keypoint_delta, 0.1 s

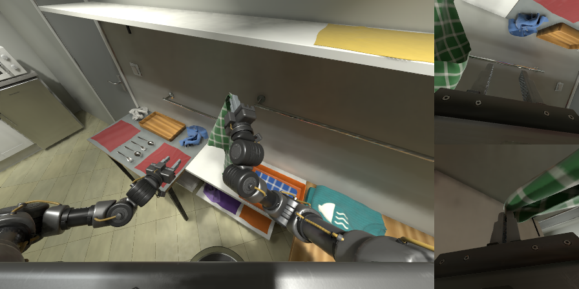R 59 279 452, -11 -21 97, -43 89 15, 3. L -210 571 398, 28 33 90, -95 1 30, 50. Base. Head 0 49. Camera 838, 0 75 66, 100 0 0

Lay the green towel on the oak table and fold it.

R502497505500500500488504498 L503499498504499501503499499 B500500500
